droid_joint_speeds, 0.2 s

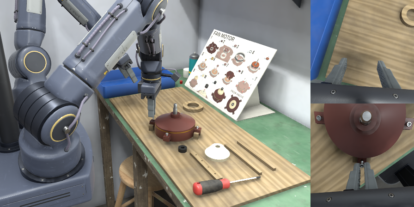R joints -25 55 15 92 143 -53 100, 428 63 76, 0 0 -100, -61 -79 0, 8. L joints 14 13 5 128 110 -19 58, 436 291 135, 47 7 -88, 15 -99 0, 59. Torso joints 513. Base. Camera 9 -875 568, 38 83 -41, 91 -42 0

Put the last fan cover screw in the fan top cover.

[0.01, 0.06, -0.02, 0.01, -0.03, 0.07, 0.02, 1.00, 0.00, 0.00, 0.00, 0.00, 0.00, 0.00, 0.00, 0.46, 0.000, 0.000, 0.000, 0.00]
